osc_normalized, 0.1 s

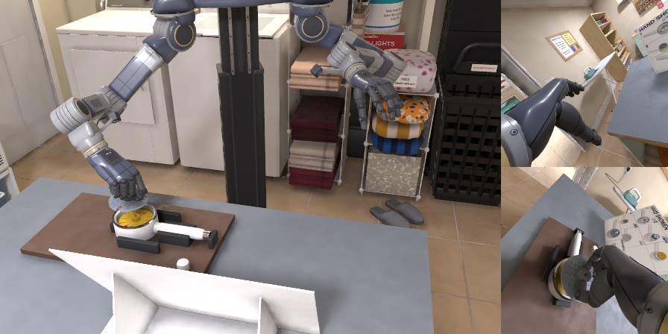R 538 -350 116, 0 0 -100, 59 81 0, 13, tips 17 27 107, 18 65 108, 6 45 63, -10 42 56, -22 42 51. L 499 270 250, 57 10 -82, -81 -14 -57, 96, tips 15 12 123, 21 -106 124, 4 -106 125, -13 -107 122, -28 -104 102. Base. Camera 1489 -160 726, -86 10 -50, 13 99 -4

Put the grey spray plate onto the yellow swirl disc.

[0.003, 0.011, -0.010, -0.003, 0.000, 0.016, 1.00, 0.000, 0.000, 0.000, 0.000, 0.000, 0.000, 0.000, 0.000, 0.000, 0.000, 0.000, 0.000, 0.000, 0.000, 0.000, 0.002, 0.000, -0.001, 0.000, 0.000, 0.000, -1.00, 0.000, 0.000, 0.000, 0.000, 0.000, 0.000, 0.000, 0.000, 0.000, 0.000, 0.000, 0.000, 0.000, 0.000, 0.000, 0.000, 0.000, 0.000]
